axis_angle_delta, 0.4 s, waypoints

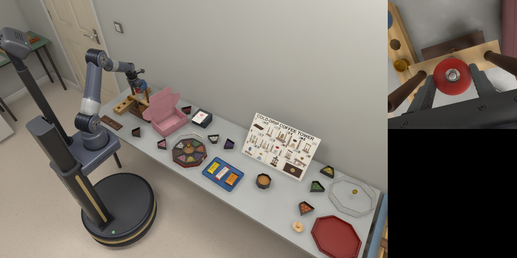R 569 139 243, 18 0 -98, 0 -100 0, 56. Base. Camera -395 -1168 1476, 53 43 -73, 61 -80 -4

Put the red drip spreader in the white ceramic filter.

position: 0.0 0.0 -0.3; rotation: -0.07 -0.14 0.99 0.5; gripper: 7.2
base: 0.0 0.0 0.0
